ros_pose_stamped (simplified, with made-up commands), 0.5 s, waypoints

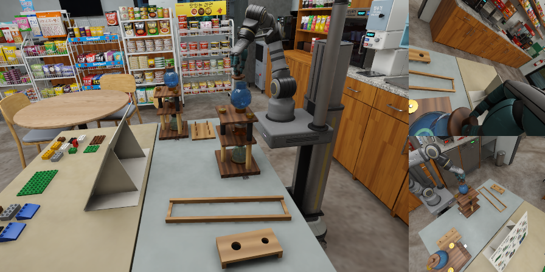R 338 226 411, 0 0 -100, 81 59 0, 4, tips 13 28 104, 13 51 105, 6 38 53. Base. Camera 549 1121 615, -7 -89 -46, -99 10 -5
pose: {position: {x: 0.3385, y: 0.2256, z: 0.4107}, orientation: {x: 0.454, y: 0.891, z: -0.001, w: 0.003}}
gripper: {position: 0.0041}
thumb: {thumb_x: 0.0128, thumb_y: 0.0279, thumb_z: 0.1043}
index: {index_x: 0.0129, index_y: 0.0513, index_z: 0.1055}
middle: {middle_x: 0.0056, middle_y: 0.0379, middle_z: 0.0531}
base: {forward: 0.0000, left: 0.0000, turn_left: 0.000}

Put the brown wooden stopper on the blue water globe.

pose: {position: {x: 0.3288, y: 0.2312, z: 0.4060}, orientation: {x: 0.458, y: 0.889, z: -0.003, w: -0.001}}
gripper: {position: 0.0000}
thumb: {thumb_x: 0.0137, thumb_y: 0.0383, thumb_z: 0.1014}
index: {index_x: 0.0145, index_y: 0.0410, index_z: 0.1023}
middle: {middle_x: 0.0056, middle_y: 0.0380, middle_z: 0.0531}
base: {forward: 0.0000, left: 0.0002, turn_left: 0.000}
